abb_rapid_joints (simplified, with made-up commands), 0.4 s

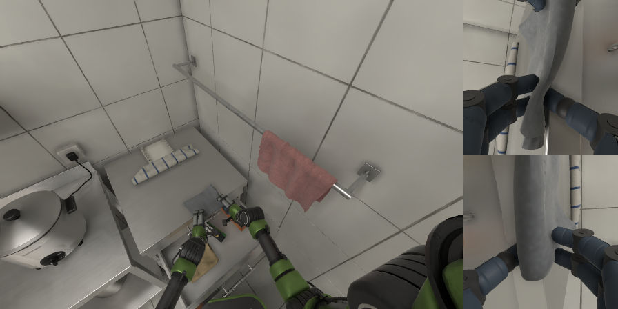R joints -14 -4 84 18 -51 -30, 571 -20 277, 77 58 -28, 25 14 96, 19, tips 0 -18 145, 12 19 146, -12 18 146. L joints -27 -16 95 -13 -42 34, 517 79 285, 97 -7 -22, -23 -13 -97, 0, tips 0 7 141, 12 -9 143, -12 -9 143. Torso joints 723. Base. Head -8 48. Camera 110 -11 1140, 66 -9 -74, -14 -99 0
T_ROB_R: MoveAbsJ [-13.8,-3.5,84.1,17.9,-50.9,-29.6], v10, fine, tool0;
T_ROB_R: g_MoveTo 19.3;
T_ROB_R: Set_thumb [0.0,-18.2,144.9];
T_ROB_R: Set_index [11.5,18.7,146.1];
T_ROB_R: Set_middle [-11.5,17.6,146.4];
T_ROB_L: MoveAbsJ [-26.6,-15.9,94.5,-12.8,-42.1,33.8], v10, fine, tool0;
T_ROB_L: g_MoveTo 0.0;
T_ROB_L: Set_thumb [0.0,7.2,140.6];
T_ROB_L: Set_index [11.5,-9.4,143.3];
T_ROB_L: Set_middle [-11.5,-9.3,143.4];
Set_torso [723.0];
Set_base [0.0,0.0,0.0];
Set_head [-8.0,48.0];

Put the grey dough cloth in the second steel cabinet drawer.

T_ROB_R: MoveAbsJ [-13.7,-4.2,85.7,18.2,-51.3,-29.8], v20, fine, tool0;
T_ROB_R: g_MoveTo 8.0;
T_ROB_R: Set_thumb [0.0,-13.0,144.9];
T_ROB_R: Set_index [11.5,12.5,146.1];
T_ROB_R: Set_middle [-11.5,10.4,146.4];
T_ROB_L: MoveAbsJ [-27.0,-16.0,94.3,-12.4,-42.2,34.2], v10, fine, tool0;
T_ROB_L: g_MoveTo 0.9;
T_ROB_L: Set_thumb [0.0,8.9,142.9];
T_ROB_L: Set_index [11.5,-10.1,144.5];
T_ROB_L: Set_middle [-11.5,-10.1,144.6];
Set_head [-8.1,48.0];
